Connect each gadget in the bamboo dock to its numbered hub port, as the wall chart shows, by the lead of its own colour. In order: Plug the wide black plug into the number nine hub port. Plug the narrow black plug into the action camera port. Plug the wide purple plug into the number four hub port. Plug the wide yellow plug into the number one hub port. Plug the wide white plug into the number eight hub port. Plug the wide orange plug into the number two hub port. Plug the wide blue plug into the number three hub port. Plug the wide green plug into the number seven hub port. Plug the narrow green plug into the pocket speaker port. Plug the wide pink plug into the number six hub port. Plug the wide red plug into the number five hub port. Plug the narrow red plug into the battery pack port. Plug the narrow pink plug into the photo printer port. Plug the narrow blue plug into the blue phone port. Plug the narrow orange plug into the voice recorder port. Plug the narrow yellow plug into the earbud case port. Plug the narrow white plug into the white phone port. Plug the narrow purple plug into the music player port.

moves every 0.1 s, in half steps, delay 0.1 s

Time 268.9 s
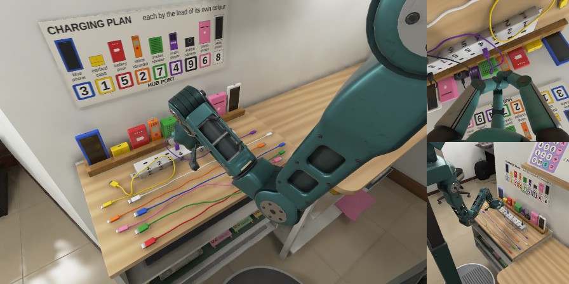C542 R480615385452568556419441502004t500514641i506503652m491505654e539594316

R608494557507474449500t500483511i499499499m503498499
R606500558503476446500
R602506559500480444500
R597512558496482445500
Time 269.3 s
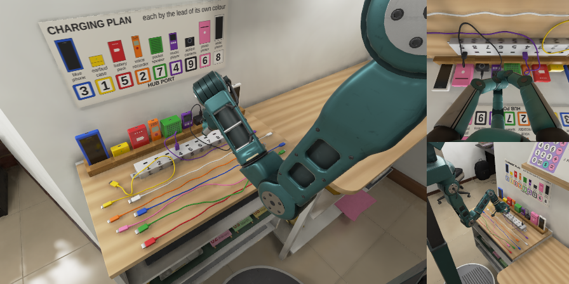C542 R503615396470581551405475483004t500513641i506504652m492505654e541594319

R593516557494482444500t500483511
R587520556492482444500
R582526555490482445500m503498498
R574534553488484445500
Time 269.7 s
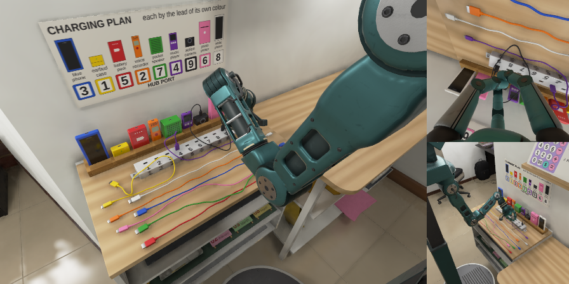C542 R524619408498590543406513469004t500513641i506504652m492505654e540593325

R564540550488484445500m504498498
R553544544489482449500
R545548538490482453500
R532544527492484461500
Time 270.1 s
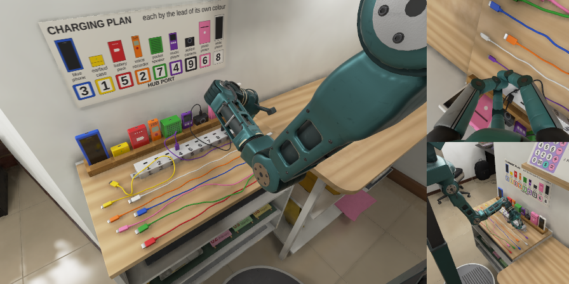C542 R538627418528589536421543455004t500513641i506504652m492505654e539591331

R521540519494488469500
R514530513496492478500
R508520506498494486500
R503510503
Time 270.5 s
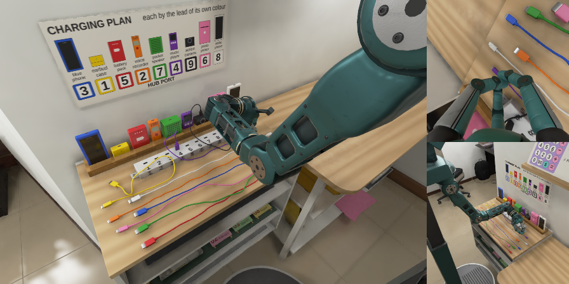C542 R543635422544583534436556448004t500513641i506504652m492505654e537589335

hold
hold
hold
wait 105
R500494500504504507500t500484510
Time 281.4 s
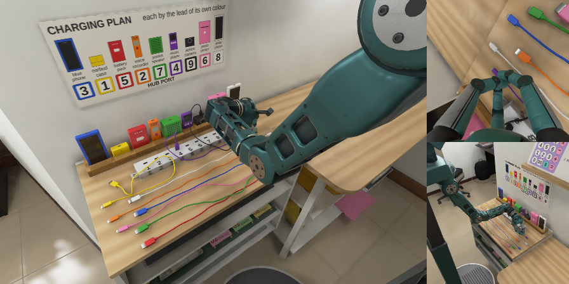C542 R543636422545582535437557447004t500513641i507504653m492505654e537589335

R500486500506508515500t500481511i501501499m501500499
R500480498508514523500t500475511i507504499m495503499
R499474496510518531500t500471511i511506499m491505499
R496470493514522540500t500473509i508505498m492505499
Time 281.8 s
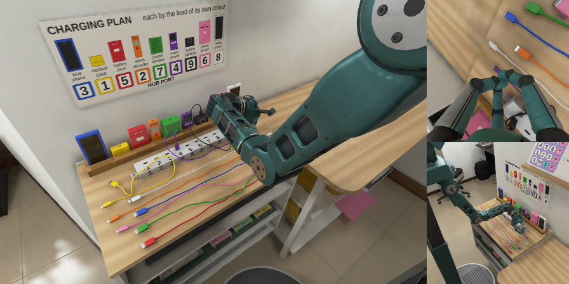C542 R543633422538585536428552453005t500509643i510506653m490506654e538590334

R493470489518524545500t500485503
R488472486518526547500t500493501
R483474484517528549500i501501502
R479478481517528549500t500498500i500500501
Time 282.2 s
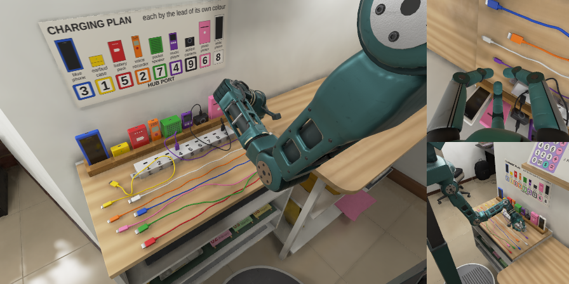C542 R540627420516589542408529473023t500481652i518510651m482510653e541591331

R474480480516526547500
R467478477514526548500
R463478476514526548500
R459478475512526548500
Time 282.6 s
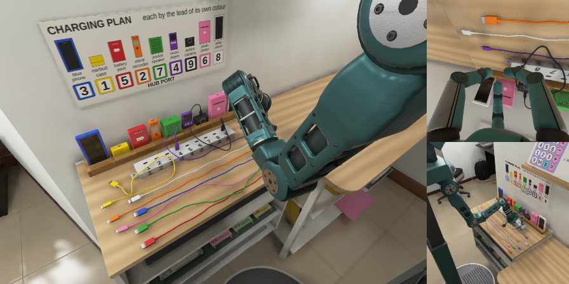C542 R534622416493585553400495495025t500479652i518510652m482510653e544593327

R456478472511528551500
R452478473509528551500
R449478472507528550500
R447476470504528548500
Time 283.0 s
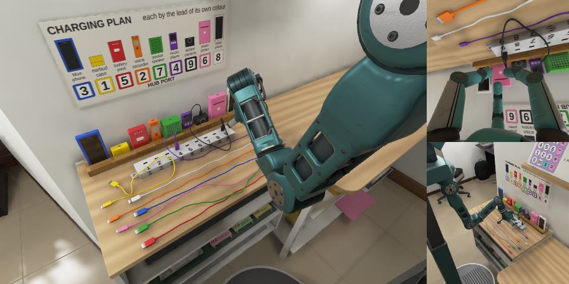C542 R524617410476573564410458513025t500479652i518510652m482510653e546594321

R446476468502530549500
R445476469498530550500
R442478467496530549500
R442476467493532547500
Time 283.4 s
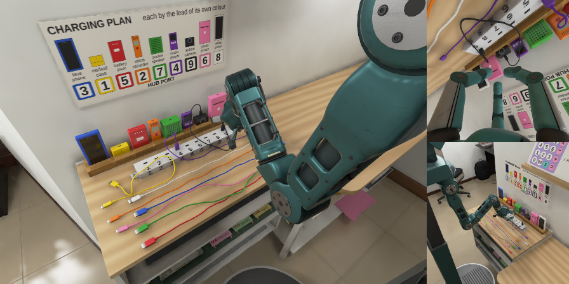C542 R511611404466561572436429530025t500479652i518510652m482510653e547595316

R442478465490532548500
R439480464485532547500
R439480462483534546500
R439480464480534544500
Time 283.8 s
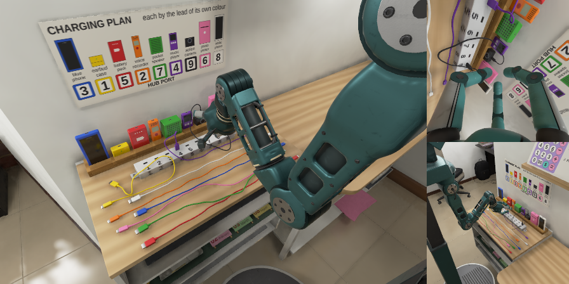C542 R497605395465554577479416549025t500479652i518510652m482510653e546595315

R439484464478532543500
R439486462475532539500
R436484461471534538500
R438486460468534537500
